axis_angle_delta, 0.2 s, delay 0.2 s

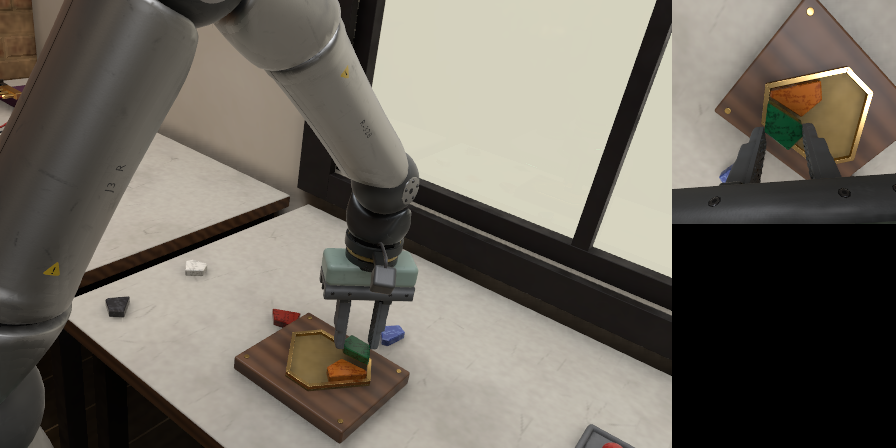R 467 -89 62, 0 0 -100, -73 68 0, 34. Camera -86 -412 544, 73 51 -45, 62 -78 13

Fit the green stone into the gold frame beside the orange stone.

position: 0.0 0.1 -0.9; gripper: 2.8
